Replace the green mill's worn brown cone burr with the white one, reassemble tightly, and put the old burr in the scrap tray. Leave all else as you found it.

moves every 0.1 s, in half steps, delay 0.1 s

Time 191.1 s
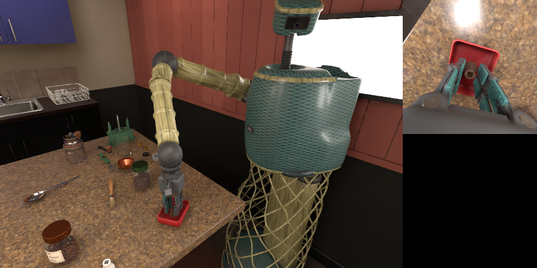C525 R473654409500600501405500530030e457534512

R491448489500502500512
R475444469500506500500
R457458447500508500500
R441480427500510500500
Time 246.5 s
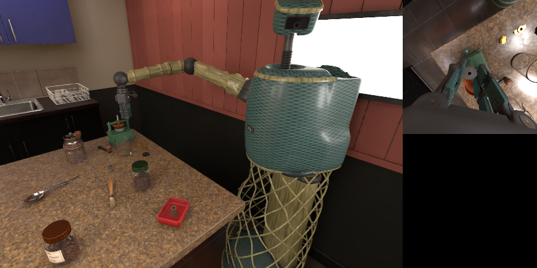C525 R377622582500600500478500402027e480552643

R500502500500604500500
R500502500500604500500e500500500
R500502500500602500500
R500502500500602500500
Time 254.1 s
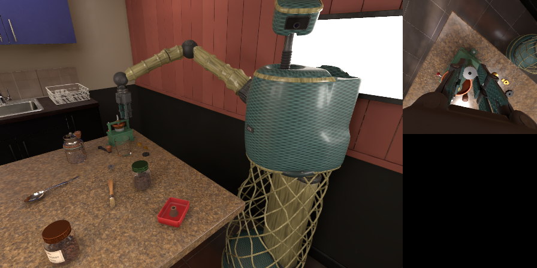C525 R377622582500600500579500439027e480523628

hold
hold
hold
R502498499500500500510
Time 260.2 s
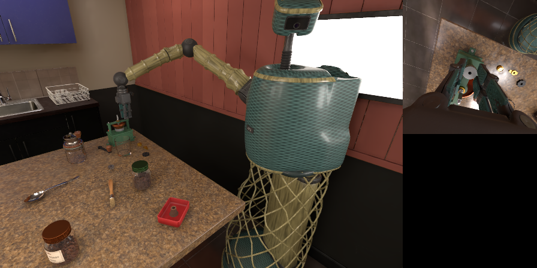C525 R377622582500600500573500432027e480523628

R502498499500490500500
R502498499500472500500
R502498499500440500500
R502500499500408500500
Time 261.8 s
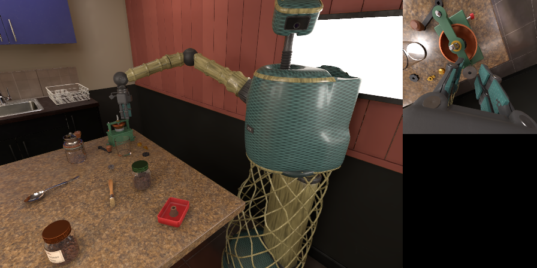C525 R377622582500600500484500599035e481539639

R500498497500396500500
R500498497500396500500
R502500499501396502500
R503500497500396500500
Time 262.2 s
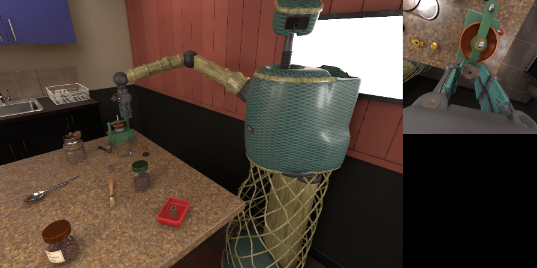C525 R377622582500600500419500559035e481542640

R503500497500412500465
R500498497500450500500
R502498499500486500500
R503498497500510500500
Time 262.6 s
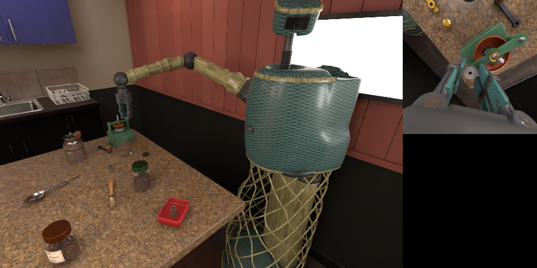C525 R377622582500600500401500512027e481544641

R503498497500536500500
R503498497500570500500
R503498497500594500500
R502498499500604500500
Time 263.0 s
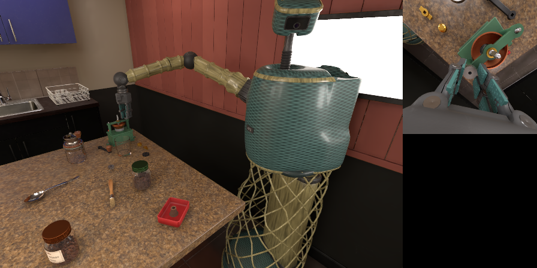C525 R377622582500600500411500546027e481542640

R502498499500606500500
R502498499500606500500
R502498499500604500500
R502498499500604500500
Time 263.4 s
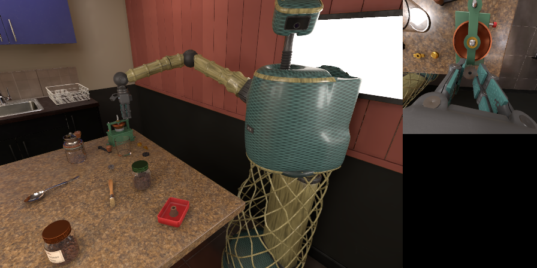C525 R377623582500600500470500595027e481539638

R502498499500604500500
R502498499500604500500
R502498499500604500500
R500498500498604501500
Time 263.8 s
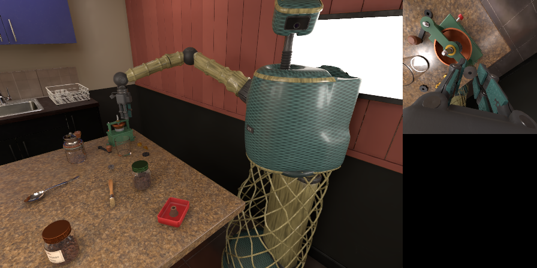C525 R377623582500600501545500589027e480535636

R501498502498604501500
R501498502498604501500
R503498500498604501500e502484493
R503498500498606501500
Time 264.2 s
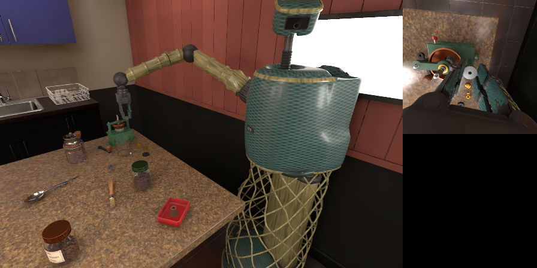C525 R377623582500600501595500532027e480530633

R503498500498608501500
R503496500500610500500
R503496500500608500500
R503496500500580500500
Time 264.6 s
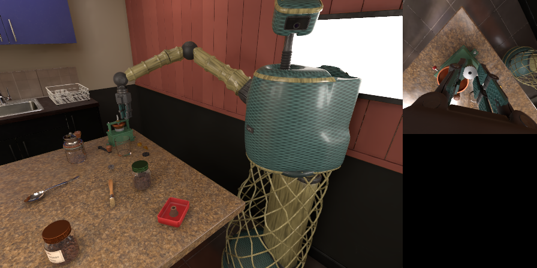C525 R377623582500600500589500454027e480525629

R503496500500538500500
hold
hold
R503496500500498500510
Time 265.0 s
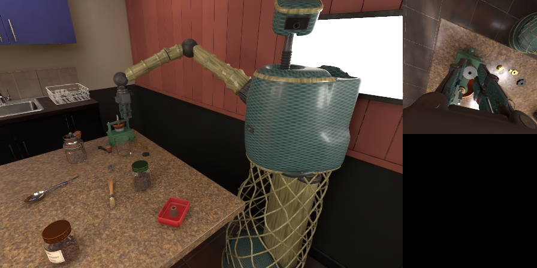C525 R377623582500600500573500432027e480523628

R503496500500500500508
hold
R500498497500490500500
R500500497500474500500
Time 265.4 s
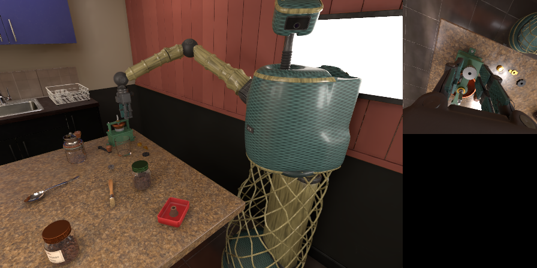C525 R377622582500600500573500432037e480523629

R500500497500440500500
R502500499500408500500
R502500499501392502500
R502500499501390502500
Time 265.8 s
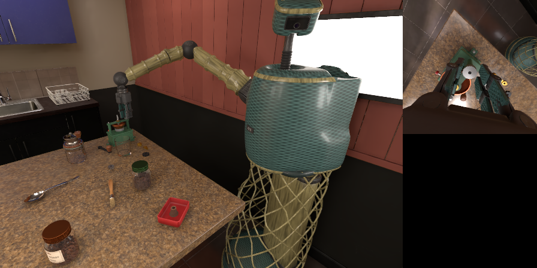C525 R377622582500600500597500477035e480528632

R502498499500392500500
R502498499500396500500
R502500499500396500500
R502498499501396502500
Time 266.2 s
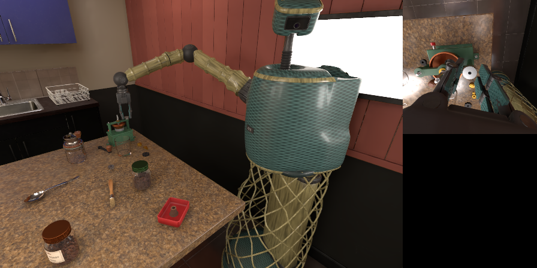C525 R377622582500600500585500553035e480533635

R502500499500396500500
R502498499500396500500
R500498497500396500500
R502500499500396500500
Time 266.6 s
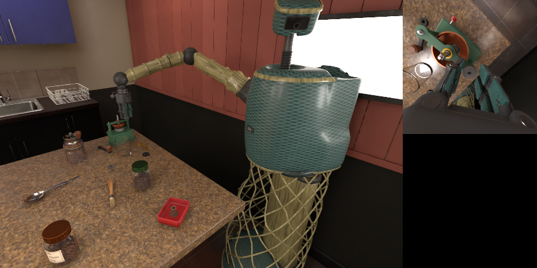C525 R377622582500600500523500597035e480538637

R502500499500396500500
R500498497498396501500
R502498496500396500500
R502498499501396502500
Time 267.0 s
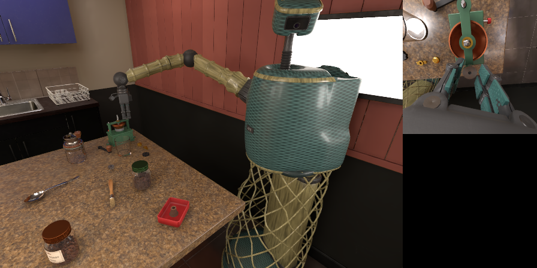C525 R377622582500600500448500585035e480541639

R502498499501396502500
R502500499500396500500
R502500499500410500465
R500498497500450500500
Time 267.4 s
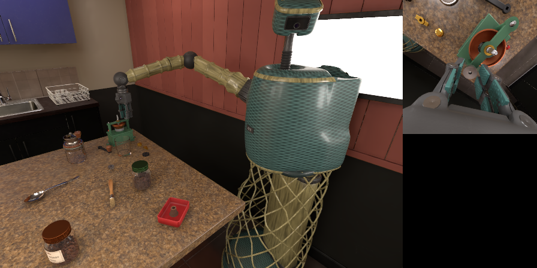C525 R377623582500600500403500525035e481544640

R502498496500486500500
R503498497500512500500
R503498497500536500500
R503498497500570500500
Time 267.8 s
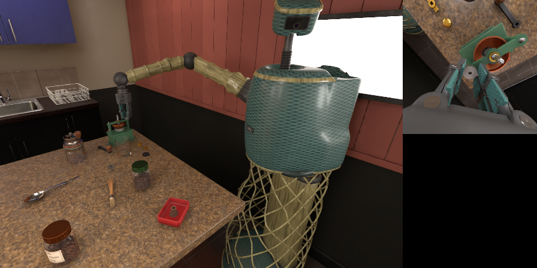C525 R377623582500600500402500519027e481544640

R503498497500594500500
R502498499500604500500
R502498499500606500500
R502498499500604500500
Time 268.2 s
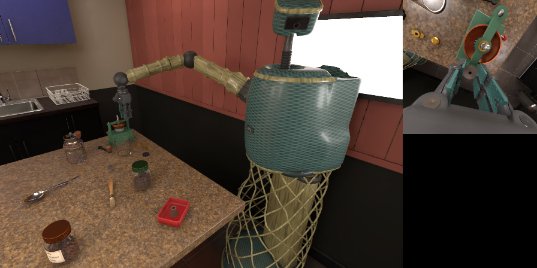C525 R377623582500600500436500577027e481541639

R502498499500604500500
R502498499499606498500
R502498499499608498500
R502498499500608500500
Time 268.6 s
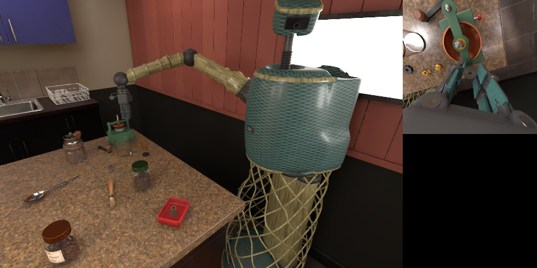C525 R377623582500600500506500600027e480537637

R502498499500610500500
R502498499500610500500e499486493
R502498499500612500500
R502498499500612500500
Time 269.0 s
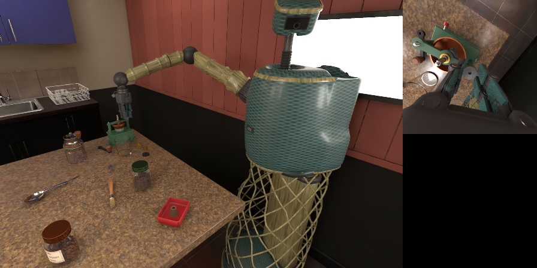C525 R377623582500600500573500568027e481534636

R502498499500614500500
R502498499499616498500
R502498499499620498500
R502498499499624498500
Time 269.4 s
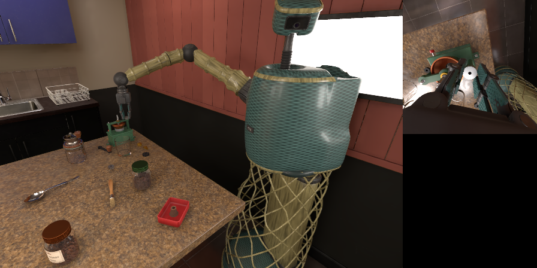C525 R377623582500600500600500498028e481529633

R502498499500618500500
R502498499502588499500
R502498499502546499500
hold
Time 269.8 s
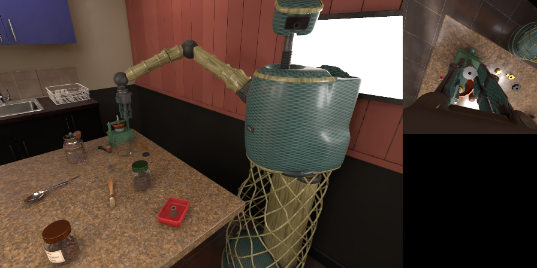C525 R377623582500600500576500435028e480524629

hold
R502498499500506500513
hold
hold
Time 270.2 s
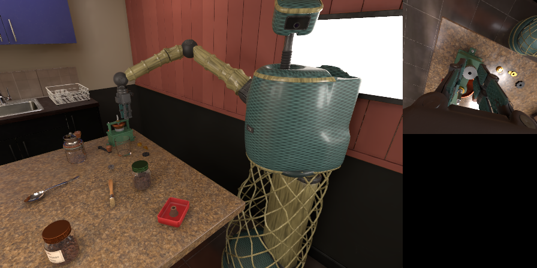C525 R377623582500600500575500434032e480524629

hold
R502494499
R502474499
R502452496500498500506
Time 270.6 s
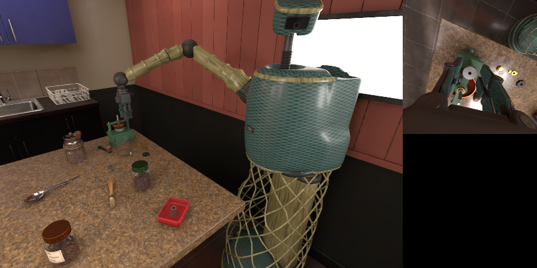C525 R377622582500600500574500432040e481523629

R502434483500486500500
R502434465500472500500
R504462432500454500500
R503492405500442500500
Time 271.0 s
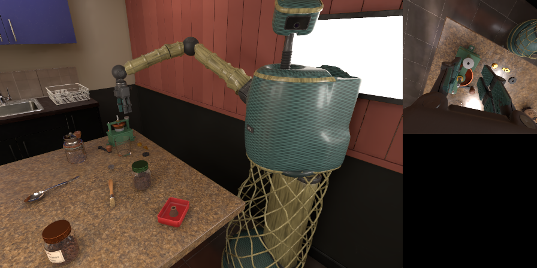C525 R377609577500600500583500444046e481519627

R503510392500436500500
R504514391500436500500
R507512394500436500500
R507510394500436500500
